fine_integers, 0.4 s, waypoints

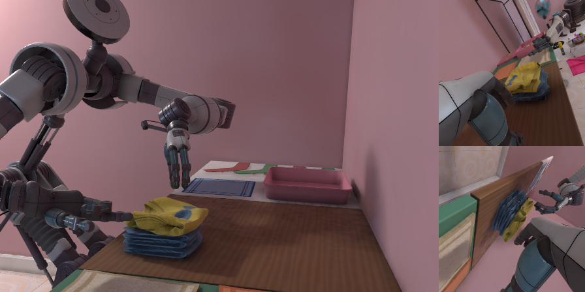R 568 -667 122, 99 -9 -9, 8 99 -13, 83, tips 21 -14 152, 22 125 154, 8 55 93. L 566 -264 115, 12 -21 -97, -50 83 -24, 64, tips 21 -16 153, 30 -100 154, 6 -100 155. Base. Camera 995 -1433 401, -25 96 -14, 97 26 3
56775,-66665,12167,-363,16635,-1707,8265,2105,-1352,15157,2181,12456,15434,831,5450,9292,56597,-26436,11526,-8224,29495,-3639,6398,2089,-1594,15303,3014,-10015,15437,566,-10047,15461,0,0,0

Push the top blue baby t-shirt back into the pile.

55484,-66861,13252,-430,16649,-1641,8297,2099,-1389,15234,2174,12960,15239,841,5433,9354,56683,-25639,14294,-10149,28943,-3015,8534,2182,-377,15304,3016,-11242,15438,563,-11272,15460,-3,-3,1
